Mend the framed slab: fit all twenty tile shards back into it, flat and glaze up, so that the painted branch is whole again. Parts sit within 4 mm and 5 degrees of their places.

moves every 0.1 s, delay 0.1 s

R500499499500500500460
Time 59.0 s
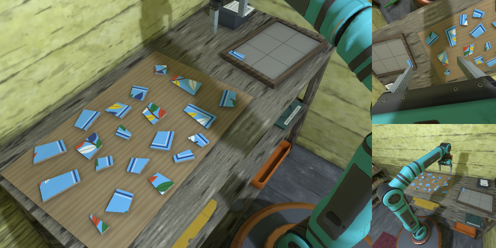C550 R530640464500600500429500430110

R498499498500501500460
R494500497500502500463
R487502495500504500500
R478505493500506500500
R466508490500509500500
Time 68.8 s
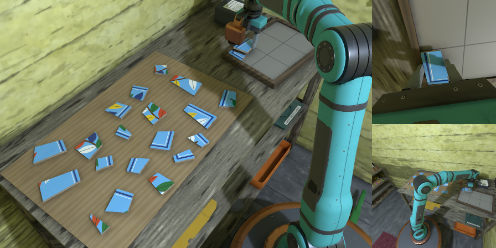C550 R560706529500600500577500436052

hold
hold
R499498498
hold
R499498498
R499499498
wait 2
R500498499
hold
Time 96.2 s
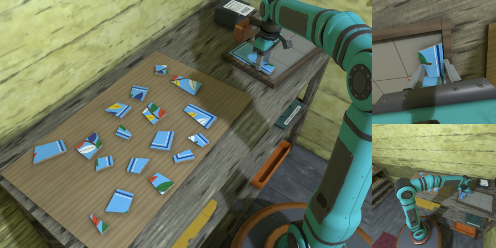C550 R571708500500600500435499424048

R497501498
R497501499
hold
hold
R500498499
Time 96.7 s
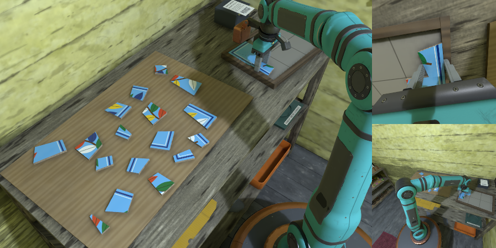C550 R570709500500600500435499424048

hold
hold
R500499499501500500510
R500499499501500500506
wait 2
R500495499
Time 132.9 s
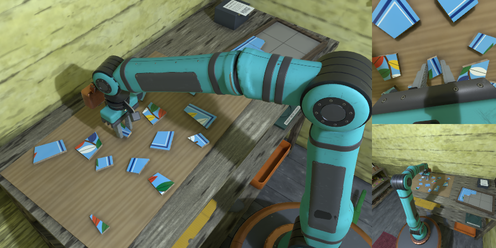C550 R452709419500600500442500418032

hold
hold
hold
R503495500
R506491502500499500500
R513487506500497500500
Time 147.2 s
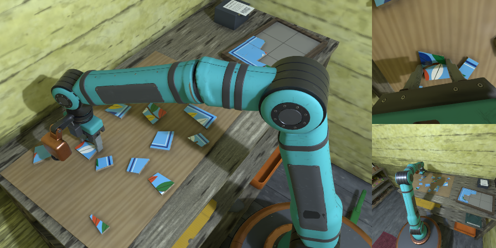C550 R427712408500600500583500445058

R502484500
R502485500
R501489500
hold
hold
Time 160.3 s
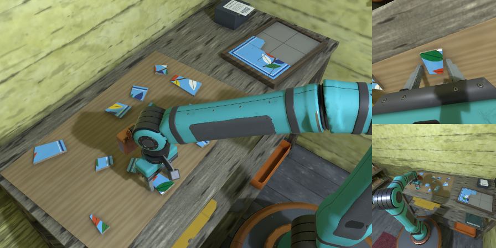C550 R482712376500600500433500426058

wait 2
R501499500
hold
R501495500500500500495
R501491500
R501486500
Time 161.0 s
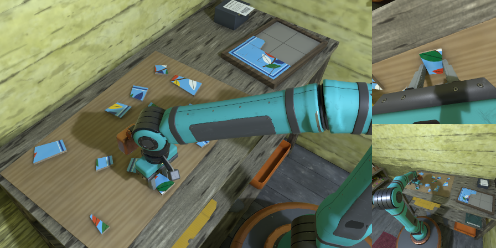C550 R482712376500600500433500426043

R501484500
R501487500
hold
hold
hold
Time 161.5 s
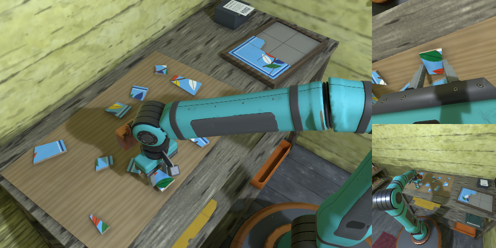C550 R482708376500600500433500426043

R502495501
R504491504500499500500
R509487512500496500500
R515484521500493500500
R523483534500489501500
R531483545500486501500
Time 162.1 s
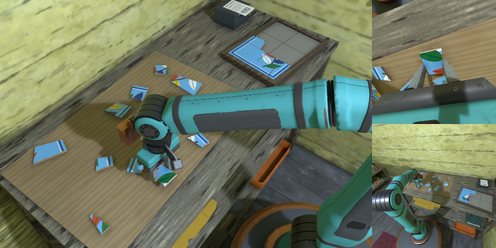C550 R485704381500600500437500422043

R538485556500483500500
R543487563501481500500
R546489567501479500500
R547491569501478500500
R548492570501478499500
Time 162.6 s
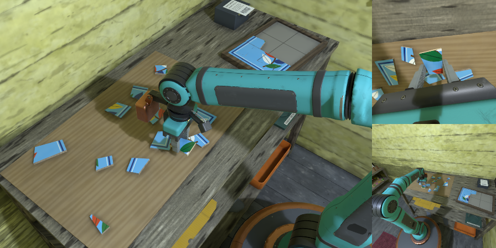C550 R499699402499600499456499410043

R548494570501478499500
R548495571501478499500
R548496571501478499500
R548496571501478499500
R548497570501478499500
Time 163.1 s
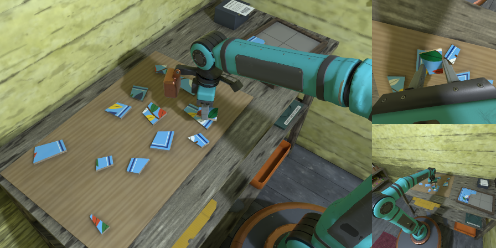C550 R518696432499600499486499401043

R548498570501478500500
R548499571501478500500
R548500571501479499500
R548500571501479499500
R548501571501478499500
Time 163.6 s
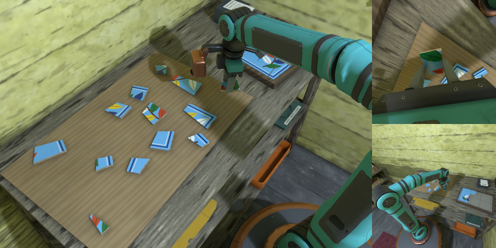C550 R537696461499600499518499402043

R548502571501478499500
R548503571501478499500
R548504571501478499500
R547505570501478499500
R547506569501478499500
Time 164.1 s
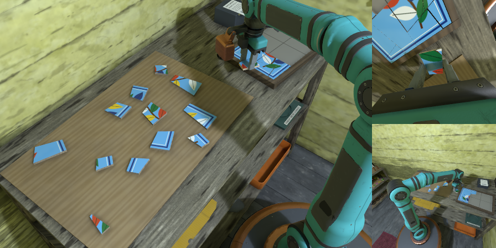C550 R556697491499600499547500412043

R545508567501479499500
R543509564501480500500
R538511557501483500500
R532512549501485499500
R524513537501489499500
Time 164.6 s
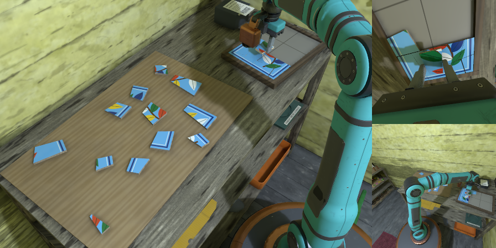C550 R574700518499600499571500429043

R516512526501492499500
R509510514
R505506506500497500500
R502503502500499500500
hold
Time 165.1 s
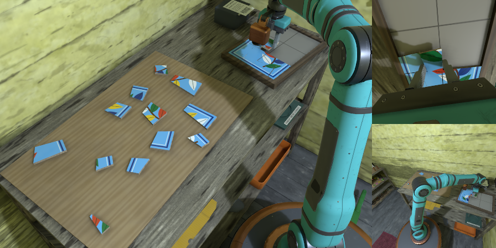C550 R581706529500600500578500438043

hold
hold
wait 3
R499498497
hold
hold
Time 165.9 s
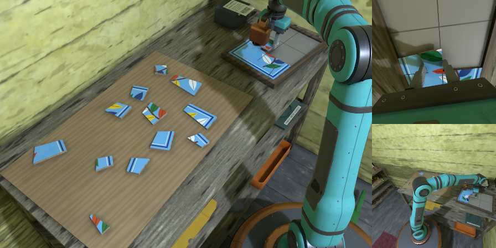C550 R581706529500600500579500438043

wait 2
R500500499
R500502499
R500504499
R500505499
R499504499
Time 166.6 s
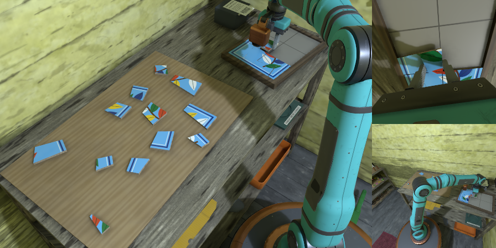C550 R581707529500600500579500438043

R498503499
R498502498
R498501498
hold
hold
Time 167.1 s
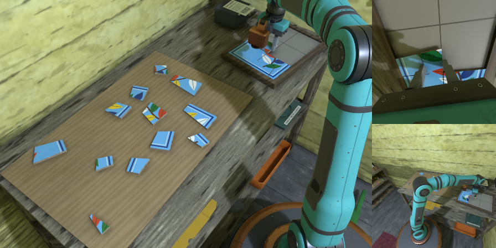C550 R580709529500600500579500438043

hold
R500498499500500500510
R500498499500500500506
hold
hold
R500498499
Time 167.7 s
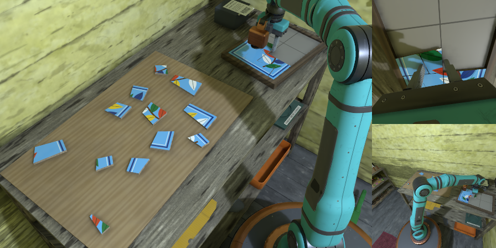C550 R580709529500600500579500438049

R500493499
R500486499
R500481498
R500480498
R500485499
hold
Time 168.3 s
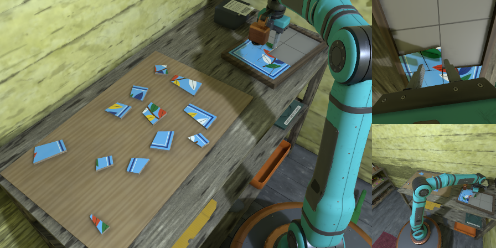C550 R580704529500600500579500438049

hold
hold
R498495497500500500527
R496492496
R488488492
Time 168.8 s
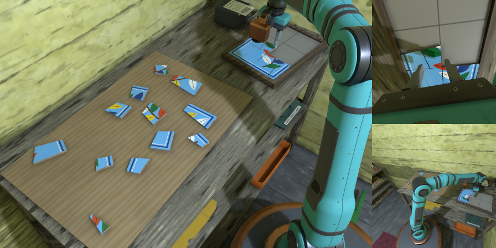C550 R580702529500600500579500438063

R480485487
R467484479
R456484472
R446486466
R439487462
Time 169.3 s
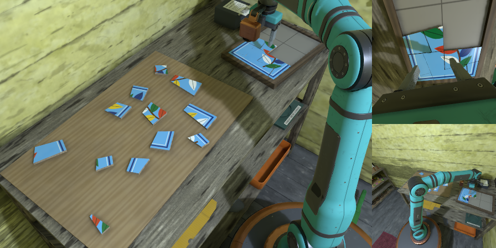C550 R566696520500600500579500438076

R434489460
R432492458
R431493458
R430494457
R430496457
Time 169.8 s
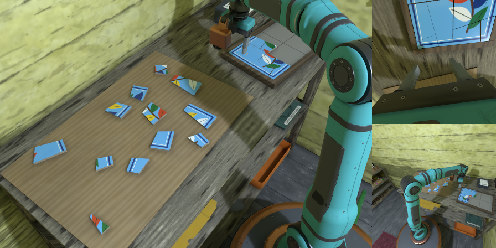C550 R541693505501600500579500438076

R430497456
R430498457
R430498457
R429499457
R430500457
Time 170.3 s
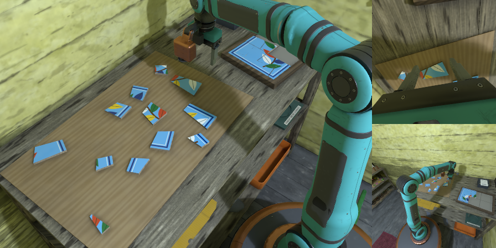C550 R512692488501600500578500438076

R430502457
R430503457
R430504458
R430505458
R430507458
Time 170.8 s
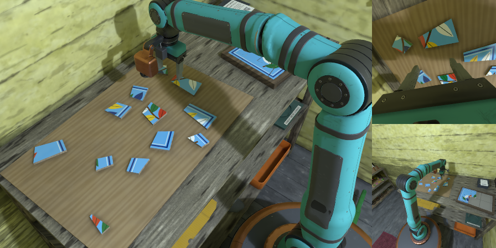C550 R483694470501600500579500438076

R431509458
R434511460
R439512463
R447514468500501501500
R456516474
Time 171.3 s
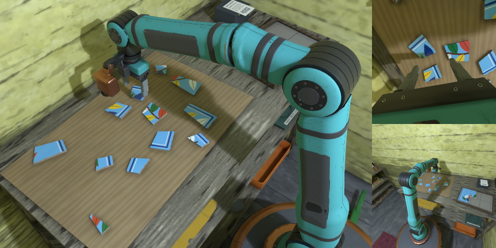C550 R456698453501600500579500438076

R468517481
R479515488
R489511493
R496507497
hold
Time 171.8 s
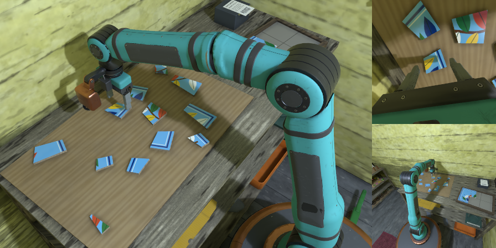C550 R444705447500600500578500437076

hold
hold
R501499500
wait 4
R502499500
R502499501
hold
hold
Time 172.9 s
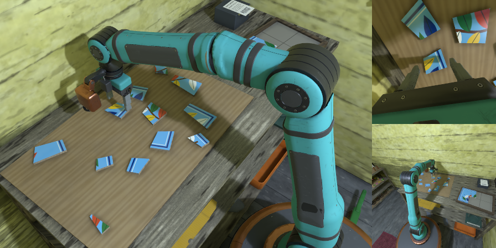C550 R444706447500600500578500437076

hold
R501502500500499500500
R501507500
R501513500
R501516500
R501514500
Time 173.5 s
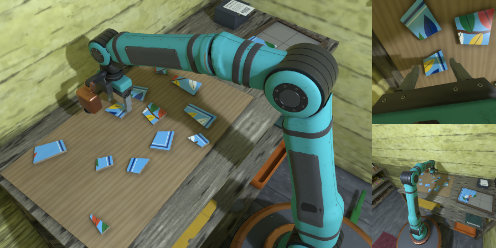C550 R444709447500600500579500438076

R501510500
R501505500
hold
hold
hold
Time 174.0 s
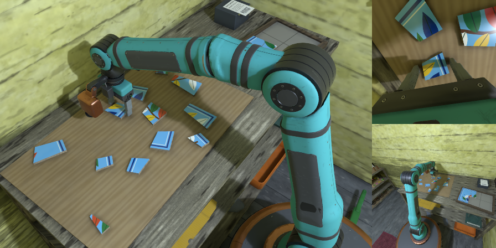C550 R444712447500600500579500438076

R501499500500500500480
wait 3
R502498500
R502495500500500500495
R501490500
R501486500
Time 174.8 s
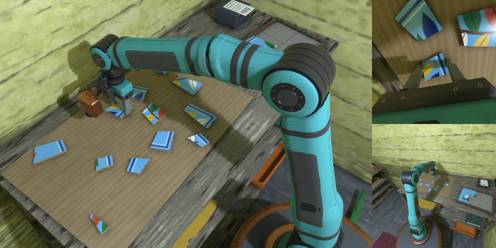C550 R445712447500600500579500438060

R501484499
R501487499
hold
R501496500
hold
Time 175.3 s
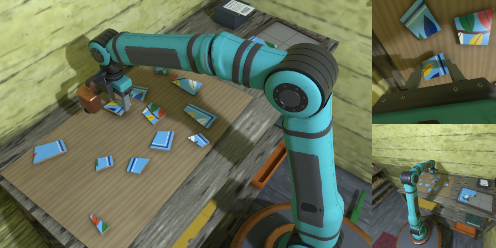C550 R444708447500600500579500438060

hold
R503495501
R506491502
R514486505
R525483510500501500500
R540482516500502500500
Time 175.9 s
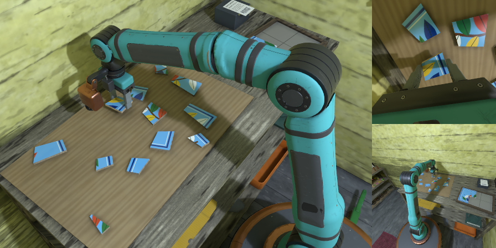C550 R447705448500600500578500438060

R552483521500503500500
R563484526500503500500
R571486529500503500500
R576488531500504500500
R578491532500504500500
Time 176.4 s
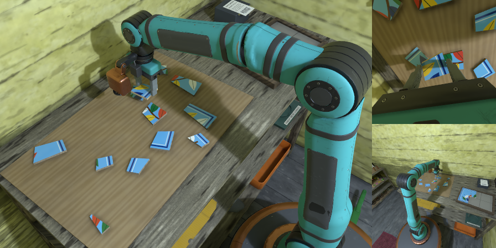C550 R470699458500600500576500435060

R579492532501504499500
R579494532501504499500
R579495532501504499500
R579495532500504499500
R579497532500504499500
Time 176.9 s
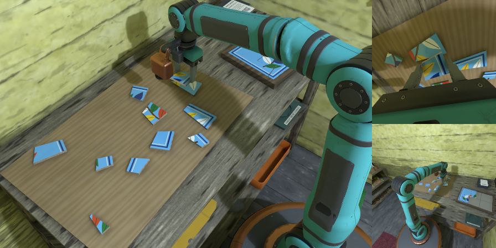C550 R502696472499600500572500431060

R580497533500504499500
R579499533501504499500
R580499532501504499500
R579500532501503499500
R579500532500503499500
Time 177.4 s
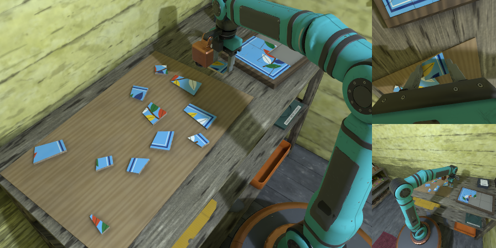C550 R535696486499600500568500427060

R579502533500504499500
R579503533500504499500
R579504532501504499500
R578505532501504499500
R576507531501504499500
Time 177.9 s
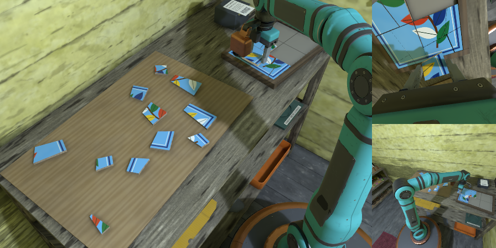C550 R567697500499600500564500423060

R572509530500503499500
R564511526500503499500
R555512522
R542513516500502499500
R529512511
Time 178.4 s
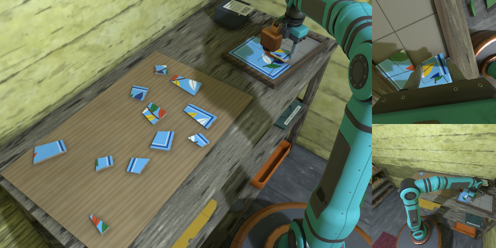C550 R594702511500600500561500421060

R517510507
R508507503501501500500
R504503501
R501501499
hold
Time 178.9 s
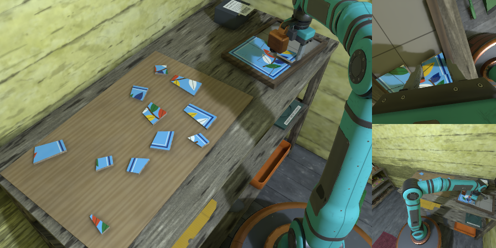C550 R601706514500600500560500420060

hold
hold
R500498499
hold
R499498498
hold
R499498498
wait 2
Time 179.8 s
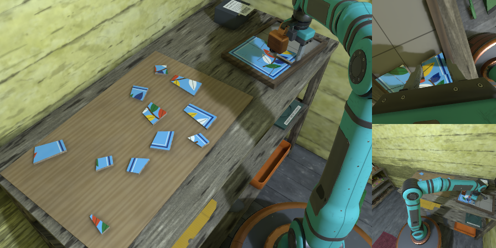C550 R600706514500600500560500420060

R500500499
R500502499
R500504498
R500505498
R500504497
R500503497
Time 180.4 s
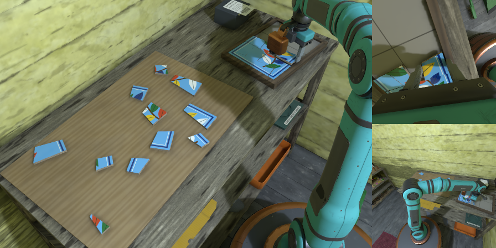C550 R600708514500600500560500420060

R500501496
hold
R500499497
R500499498
hold
hold
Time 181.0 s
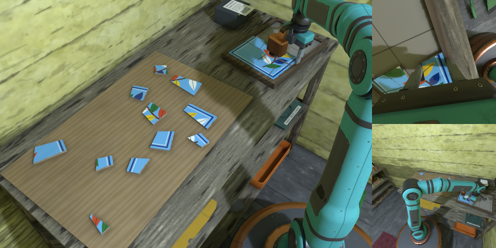C550 R600709513500600500560500420060

R500499499500500500510
R500499499500500500506
hold
hold
R500495499
R500489499
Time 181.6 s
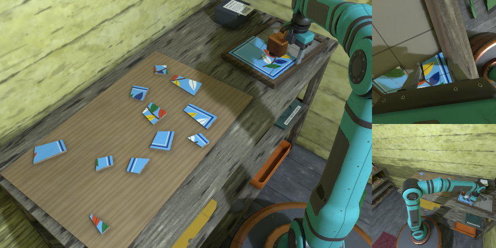C550 R600709513500600500560500420066

R500483498
R500480498
R500482499
hold
hold
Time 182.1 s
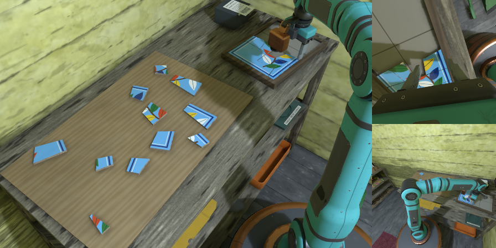C550 R600703513500600500560500420066

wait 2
R498495498500501500500
R495491497500502500500
R487487494500506500500
R477484491500511500500
R462484486500518500500
